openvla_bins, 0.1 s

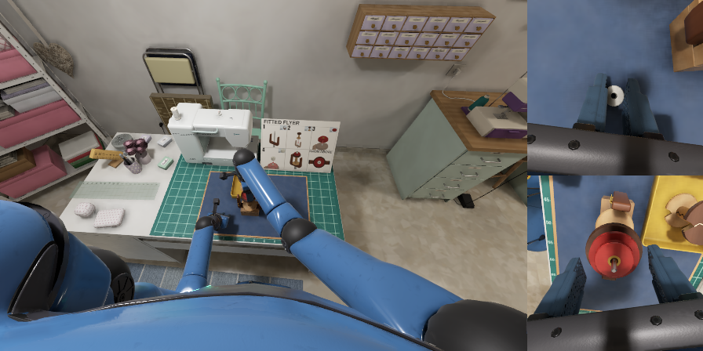R -68 70 873, 0 56 83, -26 -80 54, 70. L -192 207 999, 17 4 99, 95 25 -17, 21. Base. Camera 977, 0 -56 -83

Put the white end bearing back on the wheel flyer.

135 117 128 130 129 139 255 129 120 117 128 129 129 0 128 128 128
